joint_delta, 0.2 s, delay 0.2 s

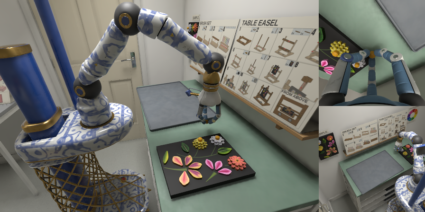R joints 25 38 9 88 -6 55 -31, 552 -164 77, 0 1 -100, 95 30 0, 13, tips 0 -14 147, 13 7 147, -13 8 146. Torso joints 528. Base. Camera 260 -673 470, 14 86 -49, 98 -20 -6

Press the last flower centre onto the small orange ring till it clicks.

R584588485334499573395487t500502499i496498498m504499498 B500500500
